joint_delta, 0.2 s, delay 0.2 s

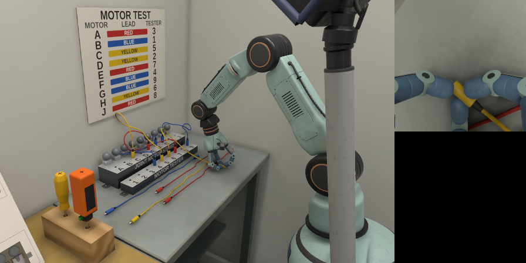R joints 13 22 104 -9 59 -26, 369 -137 3, -33 -10 -94, 89 30 -34, 11, tips 0 -16 131, 12 6 131, -10 5 131. Torso joints 136. Base. Camera -106 853 587, 48 -79 -37, -85 -53 3

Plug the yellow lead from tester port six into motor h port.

R500495500501505499489t500511492i483491486m518491485
